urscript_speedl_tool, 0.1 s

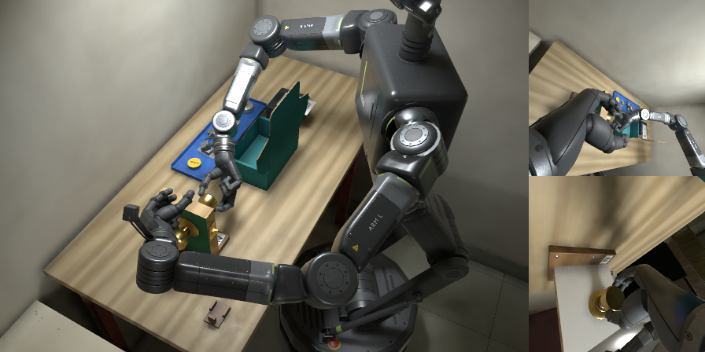R -147 1009 837, -47 1 -88, 63 71 -33, 43, tips 14 18 124, 24 76 125, 6 76 125, -10 42 56, -22 42 51. L -183 799 675, 48 10 87, 78 -50 -37, 45, tips 15 -17 124, 23 -77 126, 6 -77 126, -10 -40 66, -22 -39 60. Base. Camera 1939, 0 74 68, 100 0 0

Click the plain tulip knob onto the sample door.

speedl(in_tool([-0.003, 0.001, 0.022, 0.00, 0.00, 0.00]), a=5) # right
rq_move(182) # right
set_thumb([0.009, 0.045, -0.036]) # right
set_index([-0.001, -0.021, -0.010]) # right
set_middle([-0.005, -0.025, -0.016]) # right
set_ring([0.000, 0.000, 0.000]) # right
set_little([0.000, 0.000, 0.000]) # right
speedl(in_tool([0.003, 0.003, 0.007, 0.00, 0.00, 0.00]), a=5) # left
rq_move(135) # left
set_thumb([0.000, 0.000, 0.000]) # left
set_index([0.000, 0.000, 0.000]) # left
set_middle([0.000, 0.000, 0.000]) # left
set_ring([0.000, 0.000, 0.000]) # left
set_little([0.000, 0.000, 0.000]) # left
set_base([-0.002, -0.003, 0.00])
